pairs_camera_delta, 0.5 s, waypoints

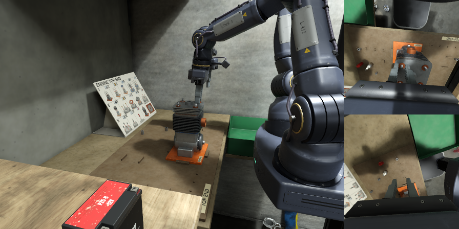R 153 -143 1044, 1 95 31, 85 15 -50, 26. L 102 -58 860, -6 94 33, -30 30 -91, 18. Base. Camera 1242, -1 -95 -31

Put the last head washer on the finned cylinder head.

R: position x=-6 y=+1 z=+1 rotation rx=-0.1 ry=-0.5 rz=-0.2 | L: position x=+0 y=-5 z=-2 rotation rx=+0.0 ry=-0.1 rz=+0.2 grip=+15 | base forward=+0 left=+0 turn_left=+0.0
